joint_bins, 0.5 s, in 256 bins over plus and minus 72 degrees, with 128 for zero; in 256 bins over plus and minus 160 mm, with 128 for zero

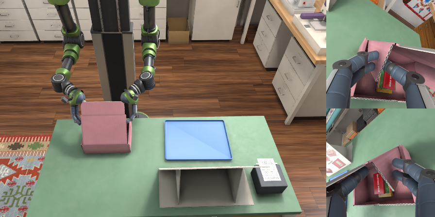R joints 3 -21 112 85 -55 58, 491 -67 1013, 74 34 -59, -8 -82 -56, 40, tips 0 -30 146, 12 28 147, -12 27 146. L joints -3 -23 114 75 -48 55, 489 127 1000, 78 -24 -58, 6 -89 44, 0, tips 0 4 143, 12 -10 146, -12 -15 145. Torso joints 750. Base. Camera 1308 270 1971, -68 4 -74, 4 100 1

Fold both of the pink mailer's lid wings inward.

127 125 102 170 119 55 77 128 128 128 128 128 128 128 128 128 129 126 100 183 121 45 0 128 128 128 128 128 128 128 128 128 128 128 128 128
